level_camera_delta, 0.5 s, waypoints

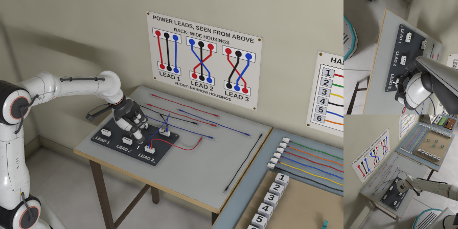R -178 1176 1249, 58 72 -39, -24 60 76, 0, tips 25 55 154, 27 75 156, 9 64 89, -14 61 79, -31 60 72. Base. Camera 2030, -4 64 77, 100 6 0

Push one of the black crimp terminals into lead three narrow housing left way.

R502491509502538456501t502509496i500492496m500500501r500500500l501500500
